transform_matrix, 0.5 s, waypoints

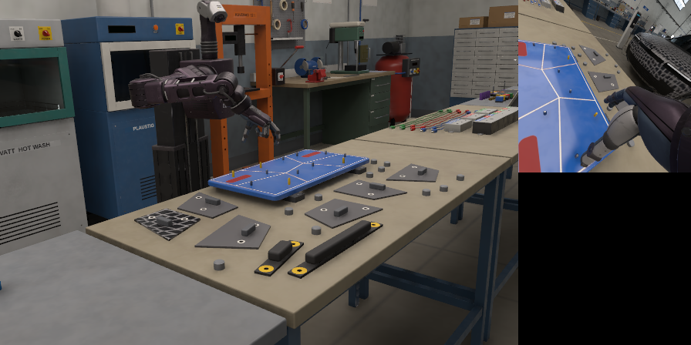R 418 -361 177, -12 21 -97, 93 36 -4, 81, tips 13 -11 103, 20 89 104, 5 90 105, -9 34 56, -18 33 50. Base. Camera 1027 -1678 468, -41 87 -26, 91 42 -3
matrix: -0.338 0.934 -0.118 0.418 0.912 0.356 0.206 -0.361 0.234 -0.038 -0.971 0.177; gripper: 0.081; thumb: 0.013 -0.011 0.103; index: 0.020 0.089 0.104; middle: 0.005 0.090 0.105; ring: -0.009 0.034 0.056; little: -0.018 0.033 0.050
base: 0.000 0.000 0.000

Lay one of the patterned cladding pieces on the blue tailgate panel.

matrix: -0.299 0.949 -0.099 0.433 0.929 0.313 0.198 -0.405 0.219 -0.033 -0.975 0.144; thumb: 0.013 -0.010 0.103
